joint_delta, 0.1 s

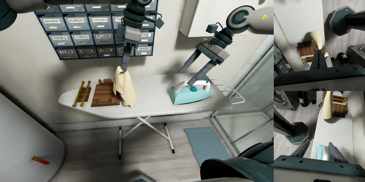R joints -12 112 14 116 -46 66 -57, 464 -381 1101, 7 47 -88, 98 -18 -2, 84. L joints 120 -4 -97 80 -65 100 -20, 534 -96 1164, 5 25 -97, -98 20 0, 2. Torso joints 696. Base. Camera 132 -28 1424, 68 -21 -71, -30 -95 0

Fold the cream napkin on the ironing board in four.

R353467607475646425370500 L510522536501522491499501 B500500500
